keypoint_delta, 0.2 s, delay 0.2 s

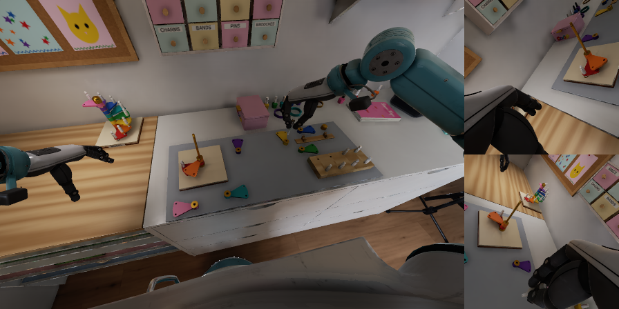R 175 304 353, 0 100 0, -82 0 58, 3, tips 15 36 125, 24 52 125, 6 57 126. L -372 367 212, 0 100 0, -22 0 -98, 96, tips 15 12 123, 21 -106 124, 4 -106 125. Base. Head -12 52. Camera 538, 0 79 62, 100 0 0

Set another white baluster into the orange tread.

R393494484498499507501499495t501505498i499498500m500497499 L500500500 B500500500 E500500
